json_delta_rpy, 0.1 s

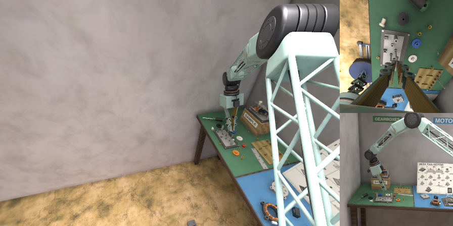R 830 236 937, -17 -30 -94, 72 -69 9, 8. Camera 53 255 1598, 66 41 -63, 53 -85 0

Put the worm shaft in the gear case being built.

{"arm": {"position": {"x": -3.3, "y": 15.7, "z": -12.3}, "rotation": {"roll": -0.4, "pitch": 0.4, "yaw": -0.2}, "grip": 0.00}}
